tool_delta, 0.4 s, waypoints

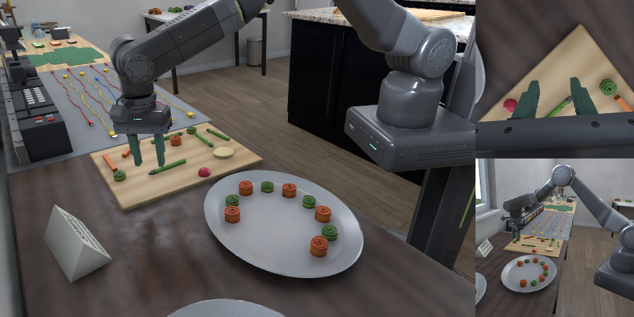R -202 368 662, 1 100 0, -100 1 8, 41. Camera 461, -1 49 87, 100 2 0

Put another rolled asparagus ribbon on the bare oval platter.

R454601521500500494500
